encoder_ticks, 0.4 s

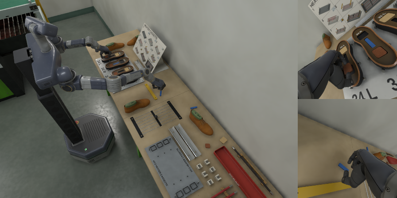R joints 30 91 -117 52 73 -48 65, 699 -309 904, 0 0 -100, 89 -46 0, 13, tips 17 27 107, 17 67 108, 6 43 74, -10 40 66, -21 39 60. L joints 82 57 -93 114 40 -68 32, 456 292 900, -1 0 -100, -100 -1 1, 16, tips 17 -24 107, 17 -67 108, 6 -43 69, -10 -41 61, -22 -40 56. Torso joints 587. Base. Camera 165 -1225 2129, 27 55 -79, 89 -46 -2
2391,3083,715,2637,2878,1506,2787,13,17,27,107,17,67,108,6,43,74,-10,40,66,-21,39,60,2985,2702,986,3339,2502,1275,2409,16,17,-24,107,17,-67,108,6,-43,69,-10,-41,61,-22,-40,56,587,0,0,2048

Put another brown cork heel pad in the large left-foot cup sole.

2369,3065,703,2575,2880,1487,2828,13,17,27,106,17,67,108,6,43,74,-10,40,66,-21,39,60,2997,2703,982,3338,2513,1286,2390,14,17,-25,106,17,-64,107,6,-43,69,-10,-41,61,-21,-40,56,586,0,0,2048
